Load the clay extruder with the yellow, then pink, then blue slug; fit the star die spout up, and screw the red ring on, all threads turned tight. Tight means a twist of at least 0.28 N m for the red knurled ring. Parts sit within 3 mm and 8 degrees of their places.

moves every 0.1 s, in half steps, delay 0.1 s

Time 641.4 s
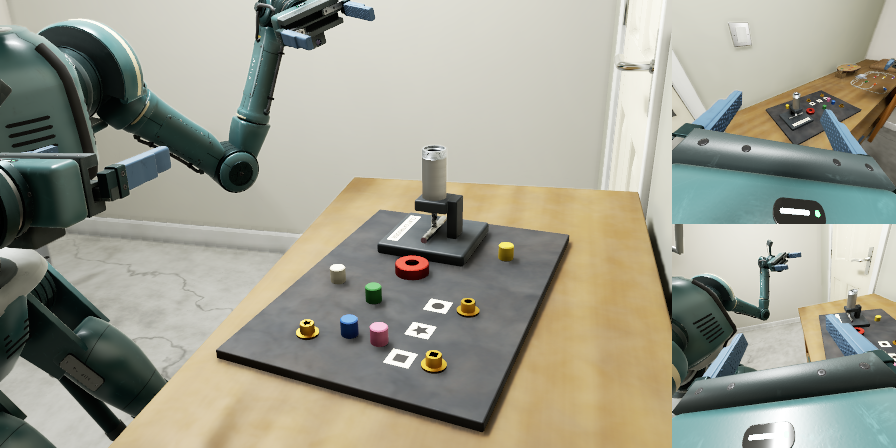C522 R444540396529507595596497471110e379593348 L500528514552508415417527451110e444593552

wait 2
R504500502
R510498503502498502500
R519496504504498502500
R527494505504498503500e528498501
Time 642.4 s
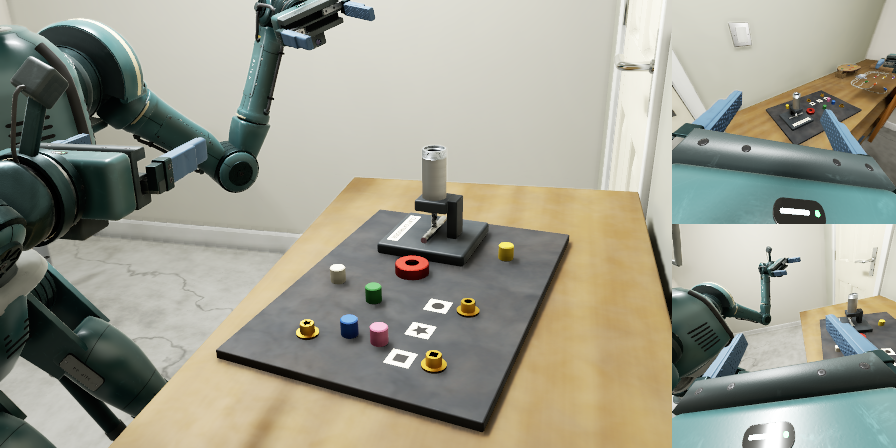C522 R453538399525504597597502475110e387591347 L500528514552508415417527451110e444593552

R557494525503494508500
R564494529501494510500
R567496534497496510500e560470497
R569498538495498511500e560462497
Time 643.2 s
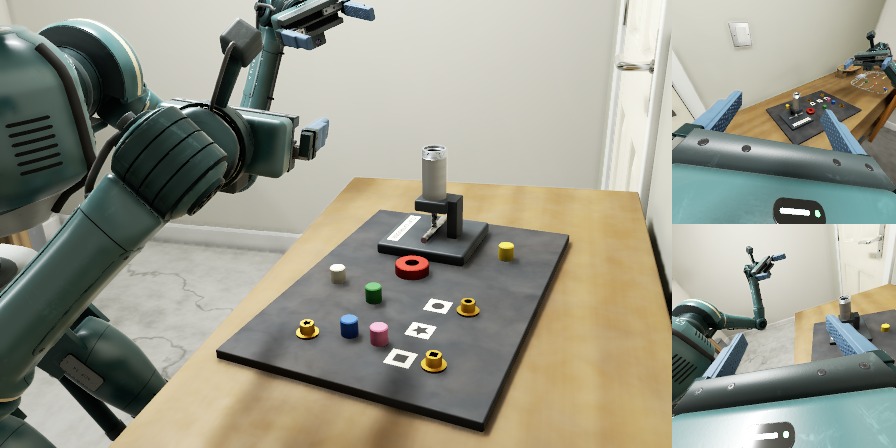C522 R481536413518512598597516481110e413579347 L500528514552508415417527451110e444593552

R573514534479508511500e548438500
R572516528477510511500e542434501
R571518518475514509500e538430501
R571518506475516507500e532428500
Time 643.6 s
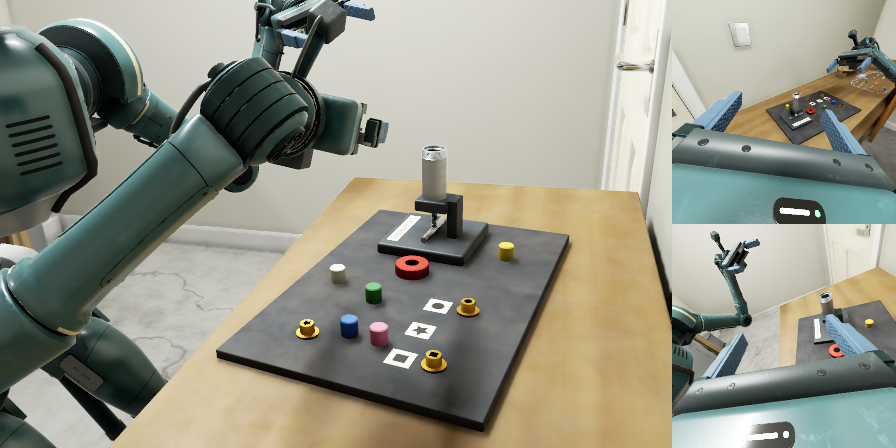C522 R497539420521528594594520473110e424566347 L500528514552508415417527451110e444593552

R568516494474518505500e526430501
R565514484472518503500e520428502
R559510475474520501500e516430502
R554506467476520499500e508438501
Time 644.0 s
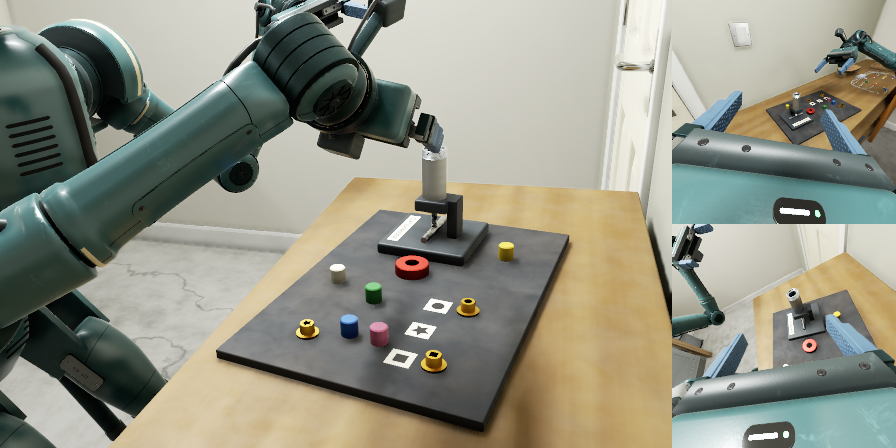C522 R511543419530547583589516458110e430551348 L500528514552508415417527451110e444593552

R550502460478520499500e508446503
R545498458478520499500e505450505
R539494459482518498500e502450504
R531492460484516498500e498460502
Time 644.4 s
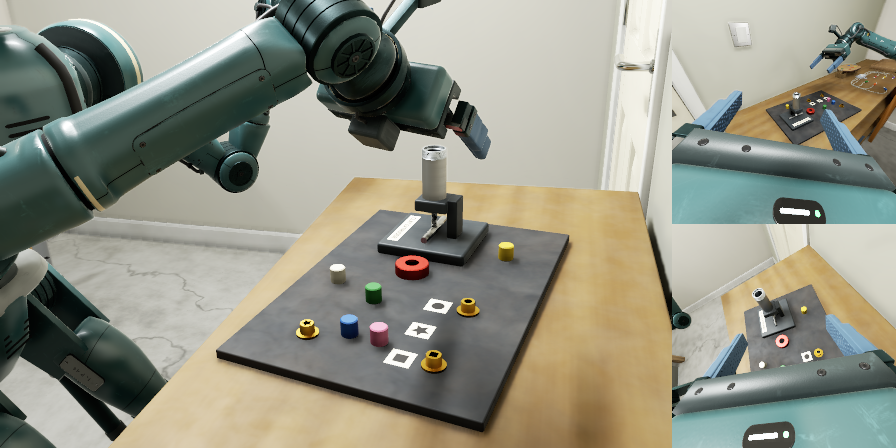C522 R521543411542559569582508444110e432538349 L500528514552508415417527451110e444593552

R524490463486514498500e498466502
R518496470490512497500e498478500
R513494478494508497500e496484498
R507496487496504498500
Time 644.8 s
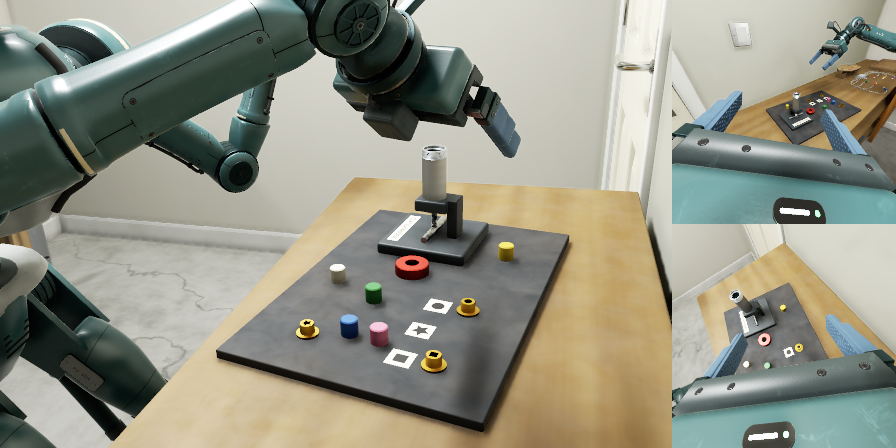C522 R526541404549564560577501436110e431531349 L500528514552508415417527451110e444593552

hold
hold
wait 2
R500500500 B501504500
B504511500
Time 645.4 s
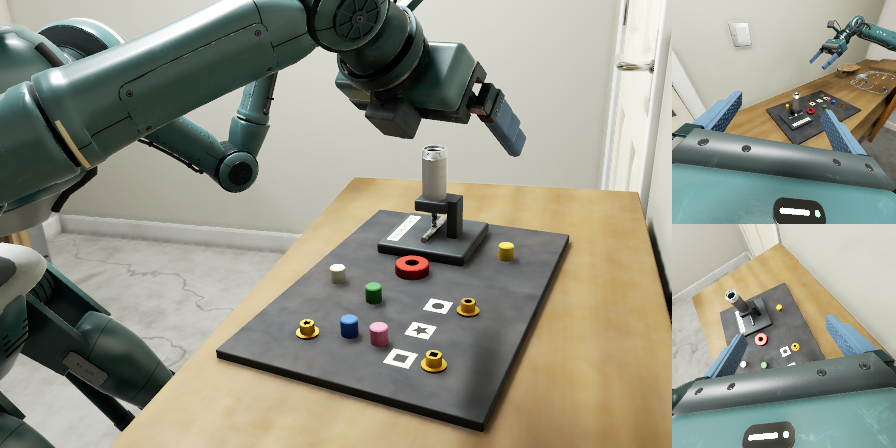C522 R527541403550564558576500435110e431530349 L500528514552508415417527451110e444593552

B506519500
B508525500
B510530500
B511533500
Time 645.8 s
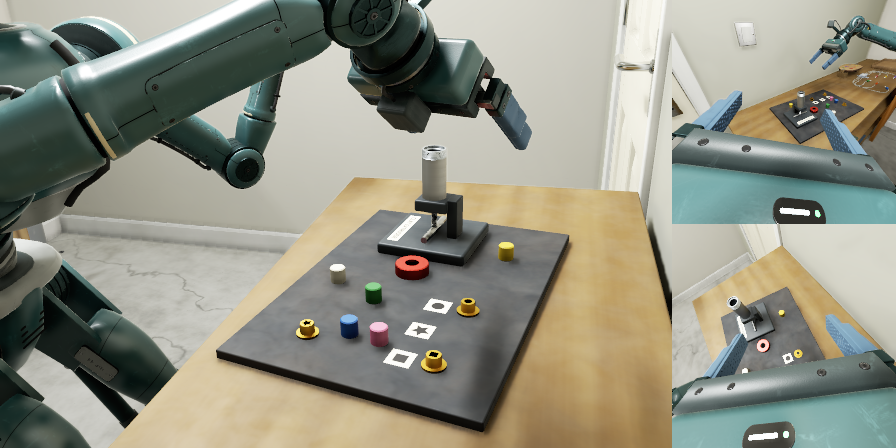C522 R530541409550564558576500435110e434530356 L504528521552508415417527451110e447593558

B511534500
B511533500
B510530500
B509526500
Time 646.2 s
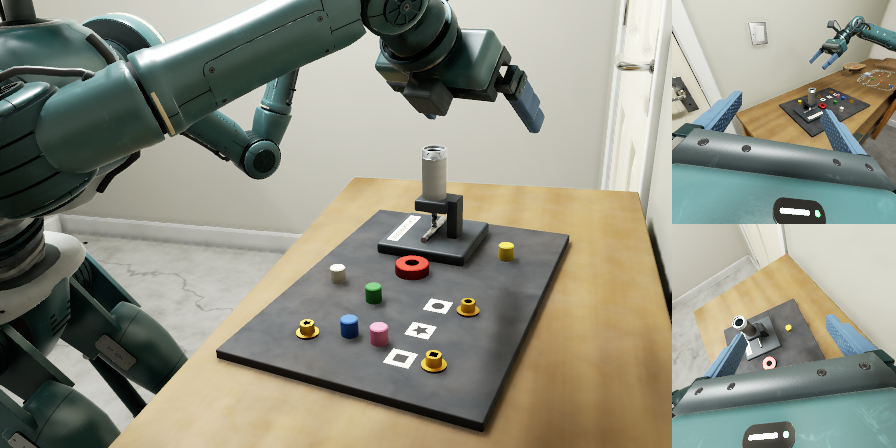C522 R537541423550564558576500435110e441530369 L511528534552508415417527451110e454593572

B507521500
B504514500
B502506500
hold
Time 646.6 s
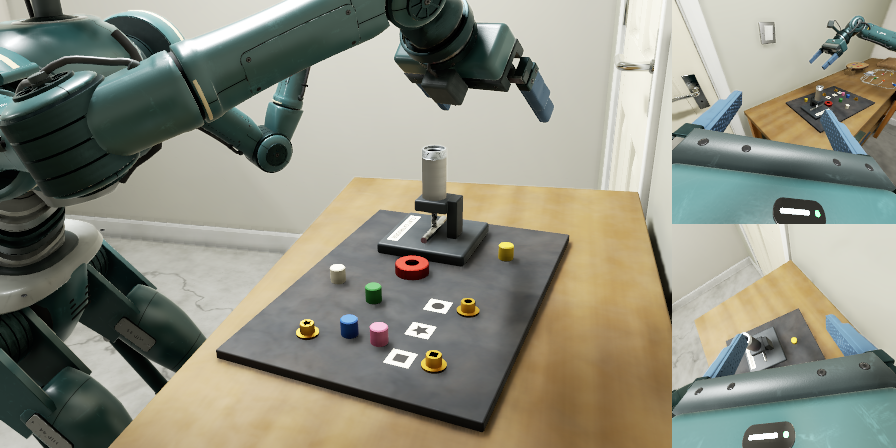C522 R542541432550564558576500435110e446530377 L515528543552508415417526451110e459593580

hold
hold
hold
hold
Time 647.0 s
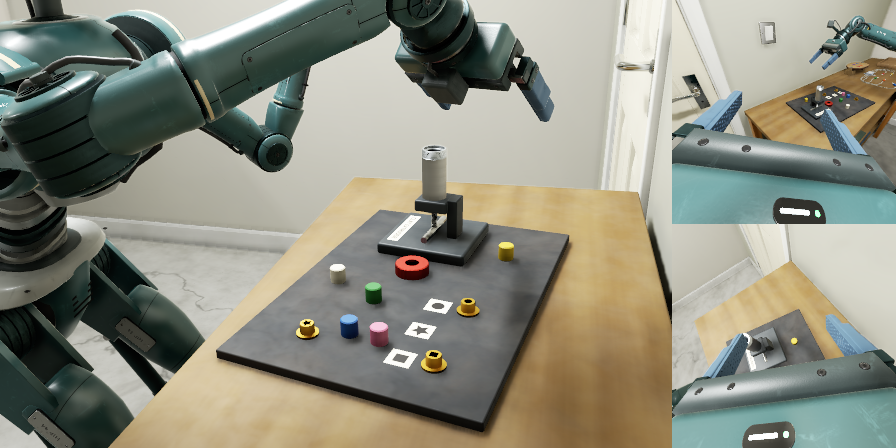C522 R542541431550564558576500435110e446530378 L515528543552508415417527451110e459593580

R502512502500500500460
R505528505500500500460
R509552509500500500460
R514572512500500500460
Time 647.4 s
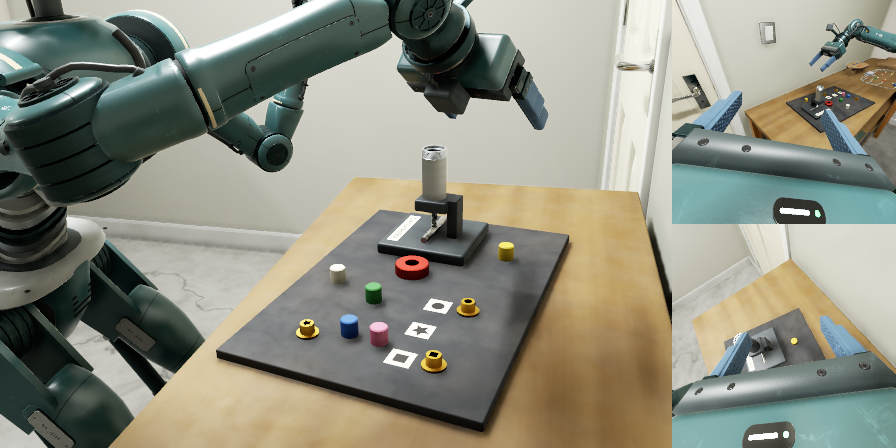C522 R542545432550564558576500435092e446531378 L515528543552508415417527451110e459593580

R516588516500500500460
R516598518500500498464
R516598518
R516592518
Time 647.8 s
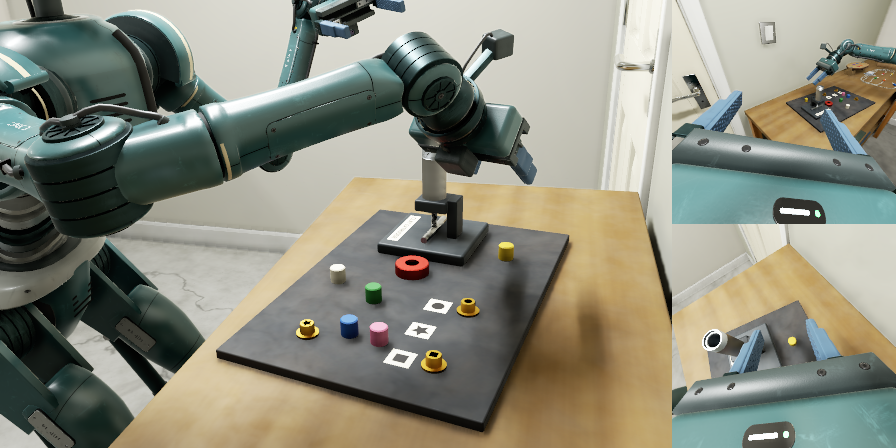C522 R546564436550564558576499435056e448539378 L515528543552508415417527451110e459593580

R514576514
R509558509
R507534505
R504516503
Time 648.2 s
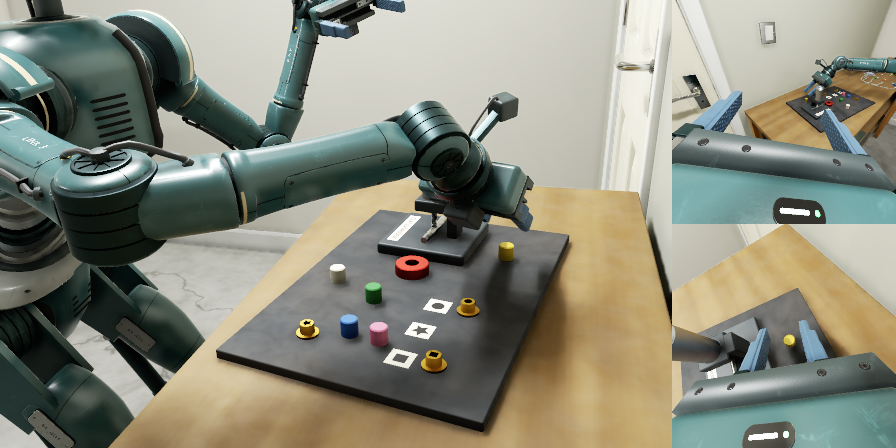C522 R549578438550564558576499435042e450547380 L515528543552508415417527451110e459593580

R502506502
hold
hold
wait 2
R500512498500500500490
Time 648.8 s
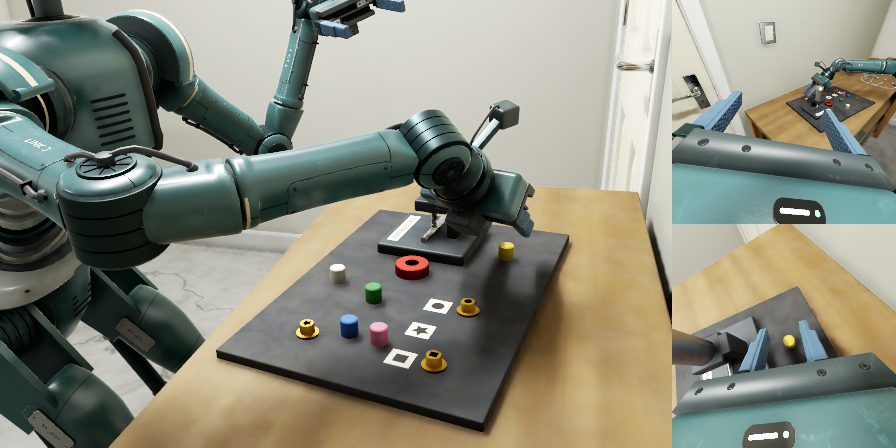C522 R549580439550564558576499435042e450548381 L515528543552508415417527451110e459593580

R502524496
R502530496
R500526500
R500516500
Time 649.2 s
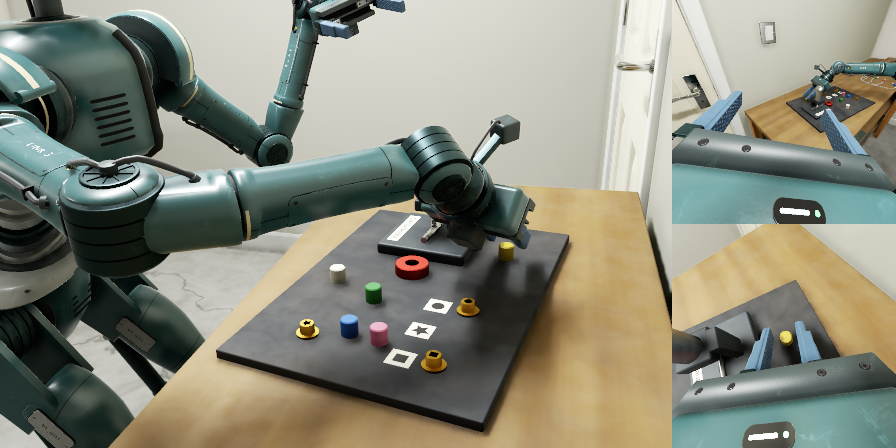C522 R549584438550564558576499435032e450550381 L515528543552508415417527451110e459593580

R500506500
hold
R500500500500500500482
R500500500
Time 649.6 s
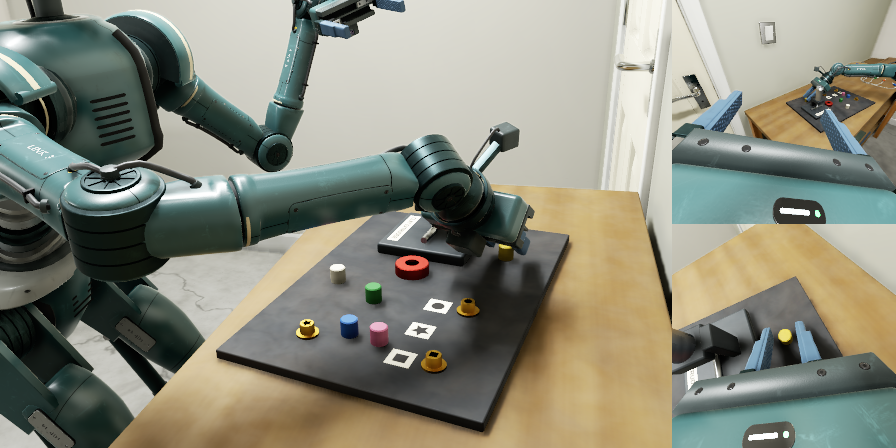C522 R549586438550564559576499435032e450551382 L515528543552508415417527451110e459593580

hold
hold
R500498500
R500488500500504500500
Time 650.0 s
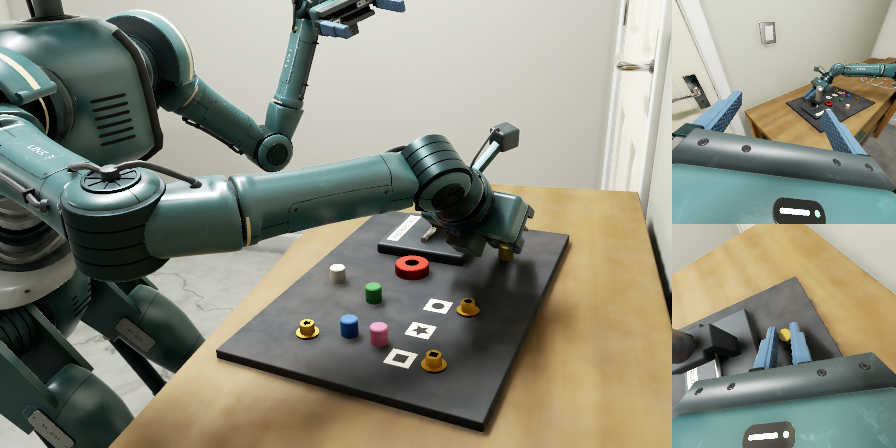C522 R549586438550564559576499435018e450551382 L515528543552508415417527451110e459593580

R500474500500510500500
R494452501500518500500
R489434505500524500500e483446478
R477420511500530500500
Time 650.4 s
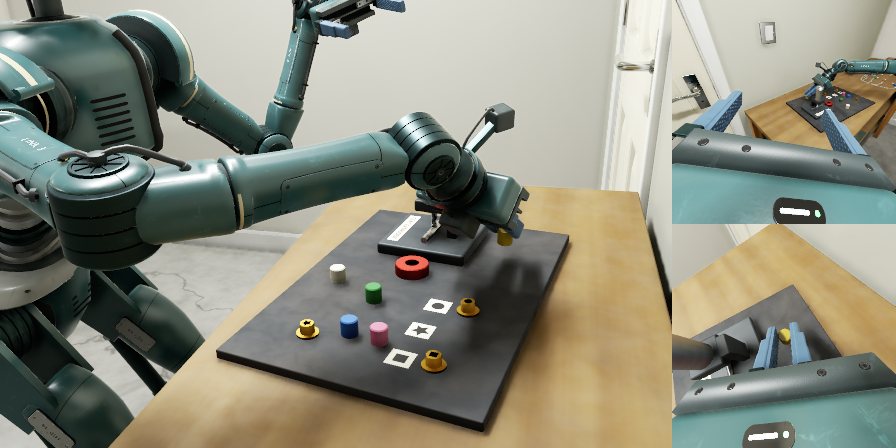C522 R548579438556564553570499428018e449547380 L515528543552508415417527451110e459593580

R468414516502532500500
R464412518502534500500
R462418521500536502500
R456430523500536502500
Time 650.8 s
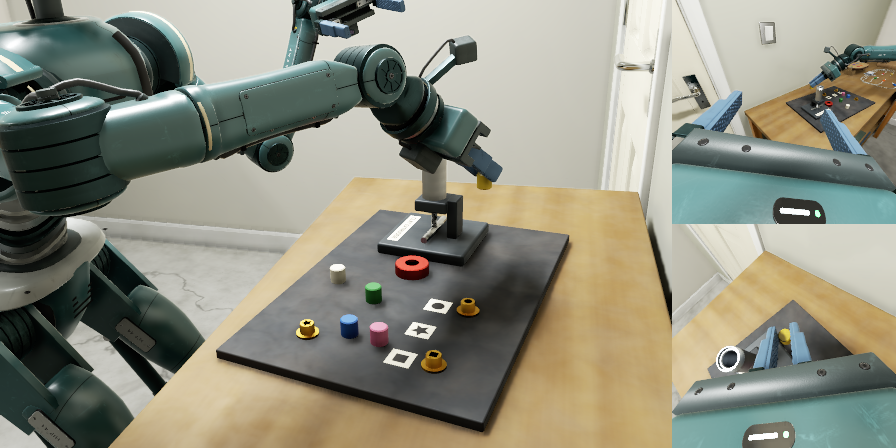C522 R542561442567563539551499414018e444534376 L515528543552508415417527451110e459593581

R451444524502536502500
R445462527502536500500
R441478529502534500500
R447494527500528502500
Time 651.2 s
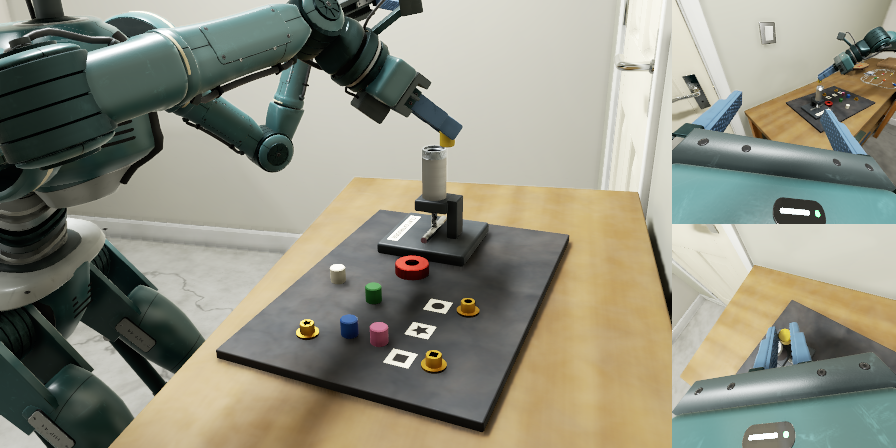C522 R530551447575563520527499404018e443524376 L515528543552508415417527451110e459593581

R458500519500520502500
R473504513500512502500
R487504508502506500500
R495502505
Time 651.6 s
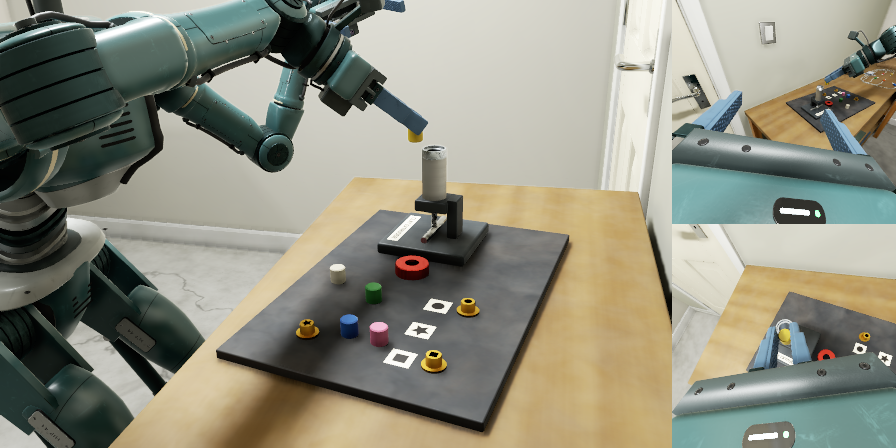C522 R523550450576564510514500401018e444521378 L515528543552508415417527451110e459593581

hold
R500500500
Re500492502
hold
hold
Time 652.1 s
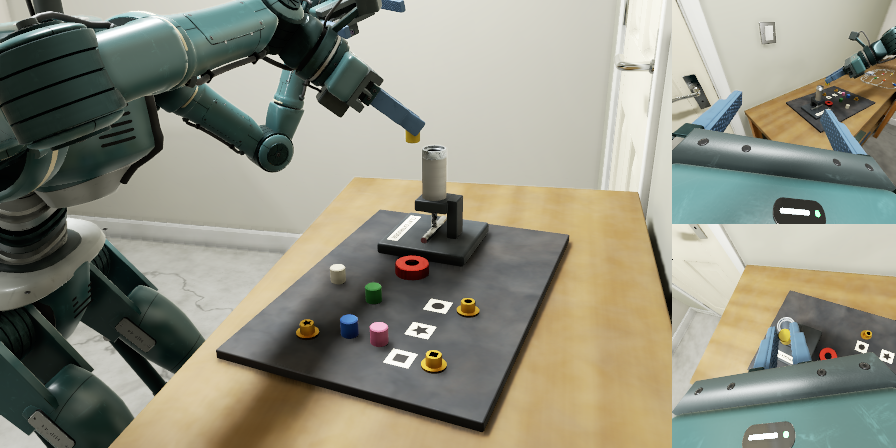C522 R522551451576564511514500401018e444520378 L515528543552508415417527451110e459593581

hold
hold
R508500501
R516500502
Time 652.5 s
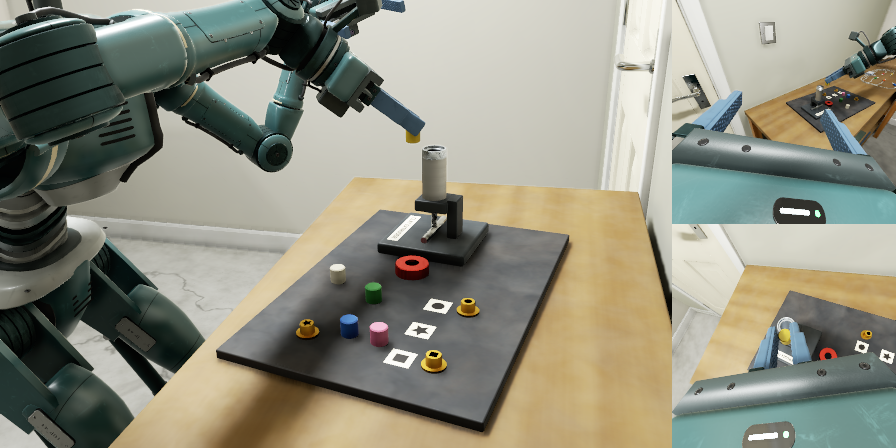C522 R522551451576564511514500401018e444520379 L515528543552508415417527451110e459593580

R525502503
R529502505
R525504503
R514508500
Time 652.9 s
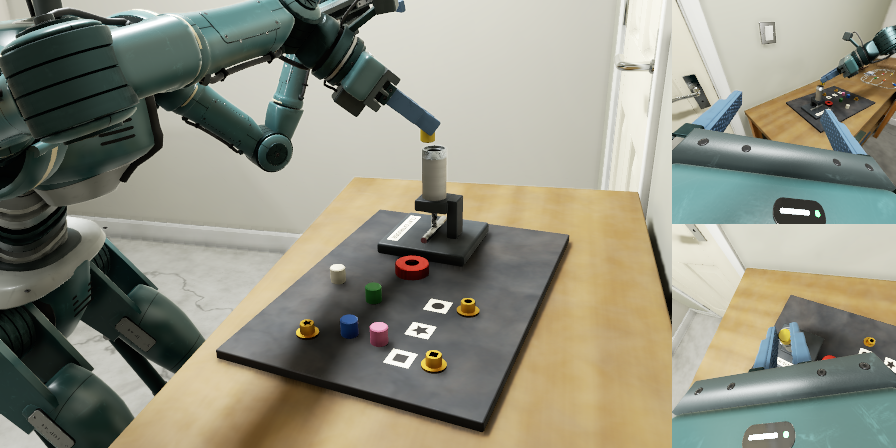C522 R528551451576564511514500401018e446520381 L515528543552508415417527451110e459593580

R506512499
R502512500
R500512502
R500512502
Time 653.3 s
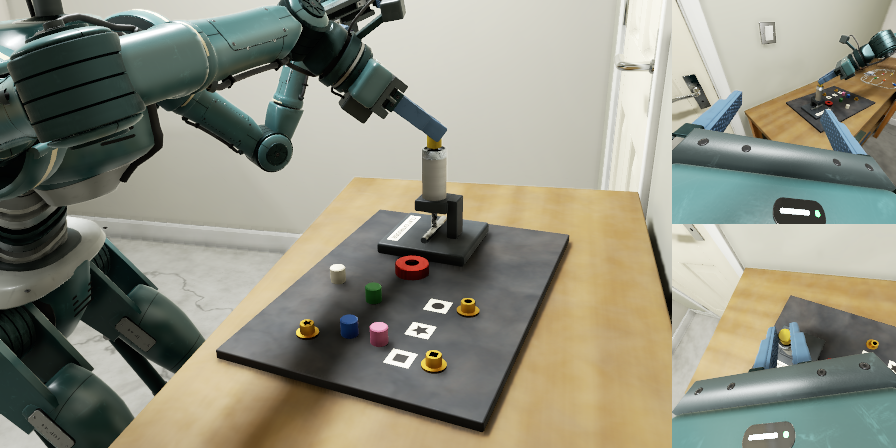C522 R529553451576564511514500401018e447522381 L515528543552508415417527451110e459593580

R500512500498500500500
R500510500
R500506500
hold
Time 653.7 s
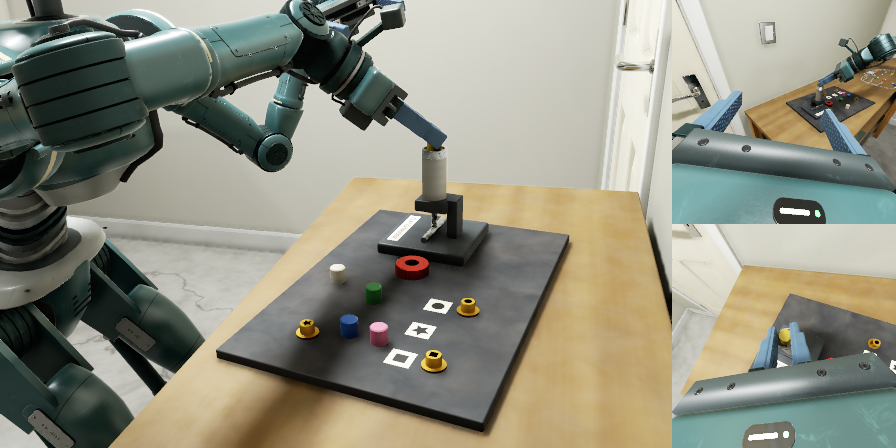C522 R529556452576564510514500401018e448522381 L515528543552508415417527451110e459593580

hold
hold
R500500500500500500514
hold
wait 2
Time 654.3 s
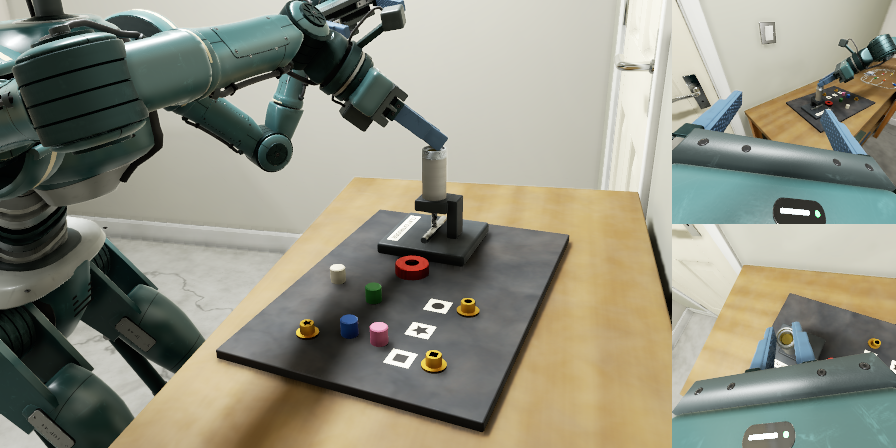C522 R529556452576564510514500401028e448523381 L515528543552508415417527451110e459593580

R500492500500502500500
R500480500500504502500
R494480485500508502500
R485492459500514502500
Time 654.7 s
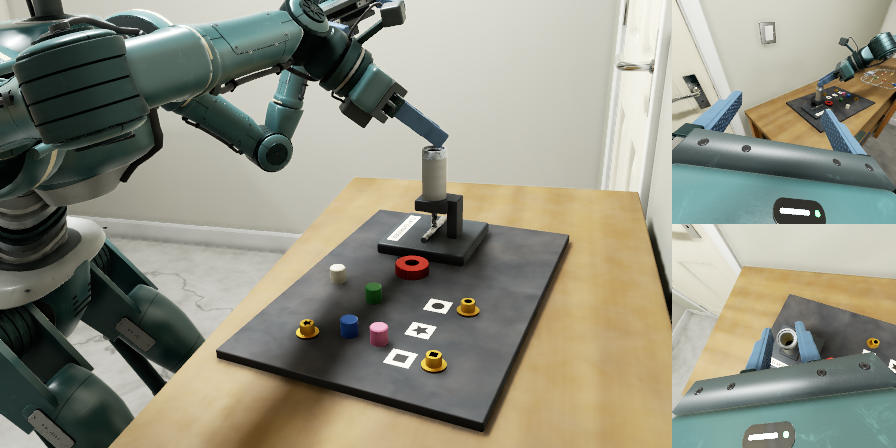C522 R529554452576564509512500401032e448522382 L515528543552508415417527451110e459593580

R476512436500518502500e466502466
R472534421500518504500e457512457
R469548413500520504500e452522453
R467554409500520504500e450528456
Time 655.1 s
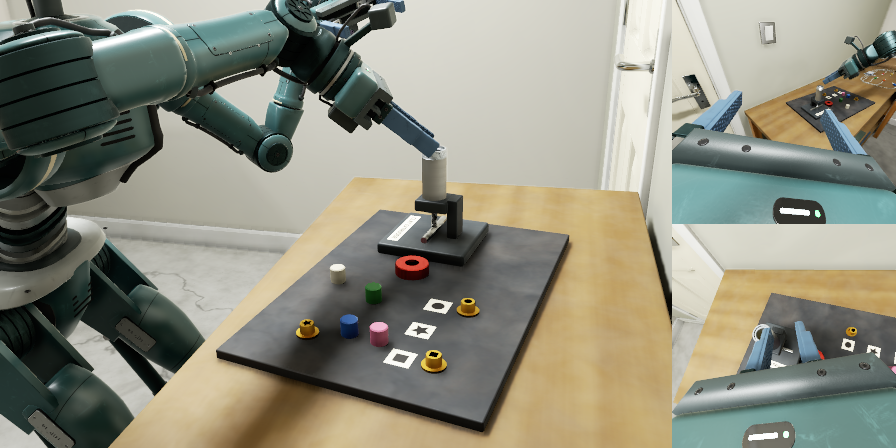C522 R525556440576565501501500400032e442522376 L515528543552508415417527451110e459593580

R467552411500520504500e446530456
R467552411500520504500e445528460
R467552411500520504500e443524465
R467550411500518504500
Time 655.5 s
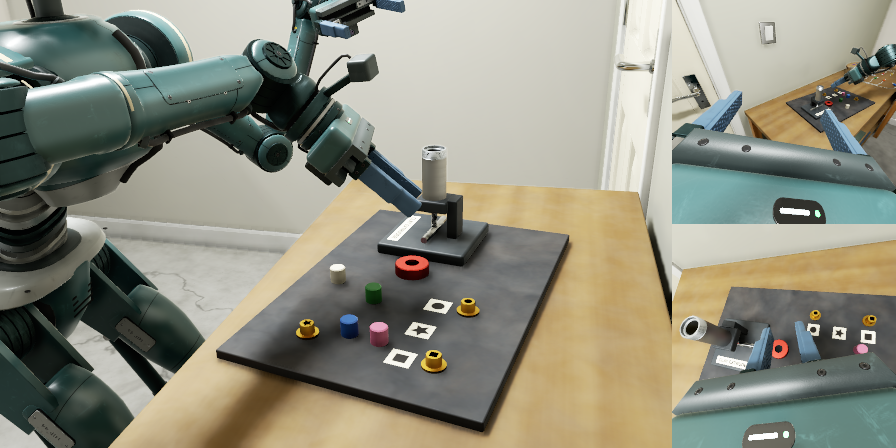C522 R518567421573567490486501401032e431528367 L515528543552508415417527451110e459593580

R469550413500518504500
R470548415500518504500
R473542427500516504500
R479534442500514502500
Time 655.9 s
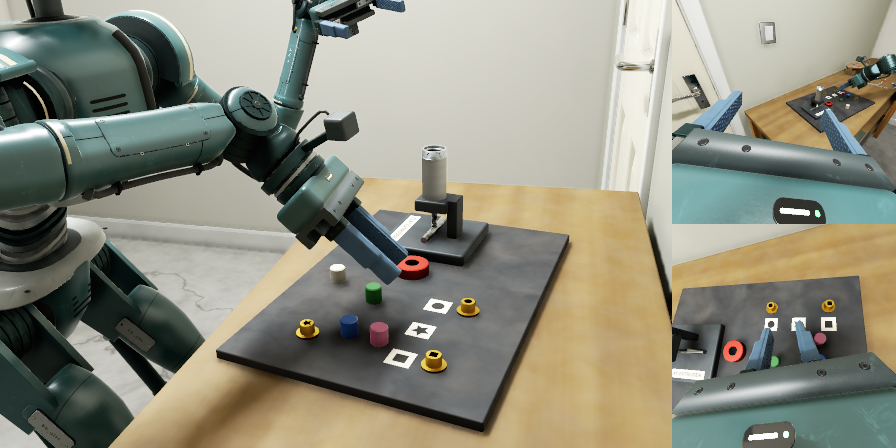C522 R511577402570569481473501404032e418534361 L515528543552508415417527451110e459593581

R485524461498510502500
R491512477
R497504488500502500500
R500502496
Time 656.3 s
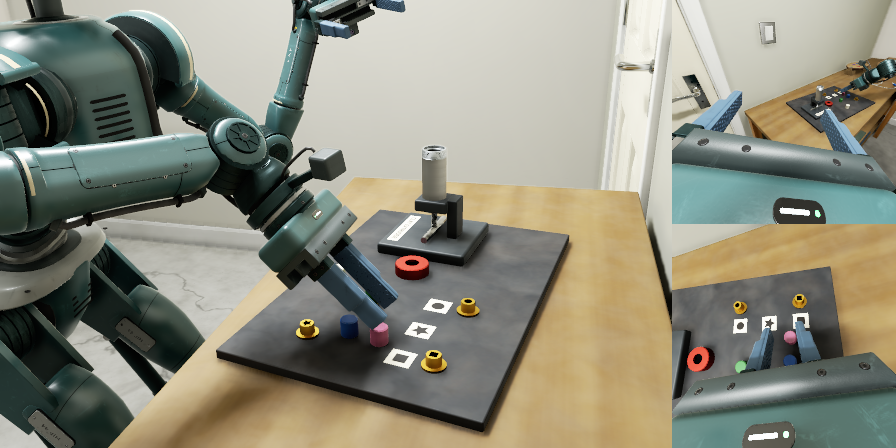C522 R508583393567570476466500406032e413537359 L515528543552508415417527451110e459593581

hold
hold
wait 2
R500506500
R502514498
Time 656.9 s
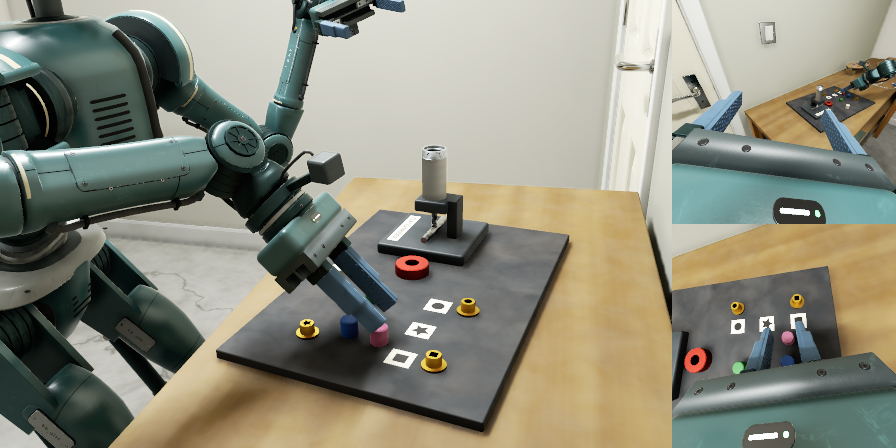C522 R508583393567570476466501406032e412537359 L515528543552508415417527451110e459593581

R502520498
R500518498
R498512500
hold
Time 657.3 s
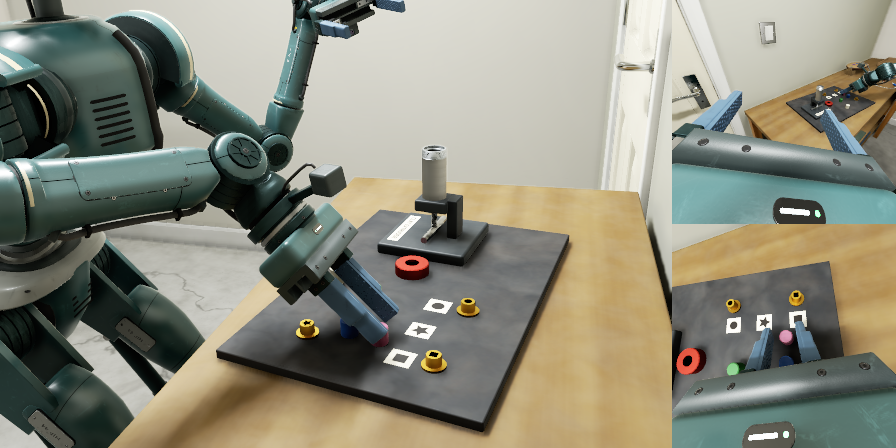C522 R508586392567570476466501406032e413538359 L515528543552508415417527451110e459593581

R500500500
R500500500500500500483
hold
hold
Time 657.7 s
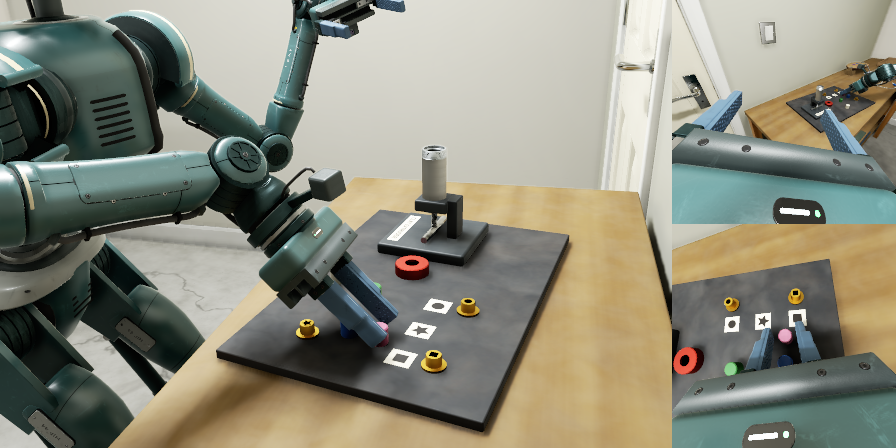C522 R508587392567570476466501406028e413538359 L515528543552508415417527451110e459593581

hold
R500496500
R500484500500498500500
R503468506500494500500
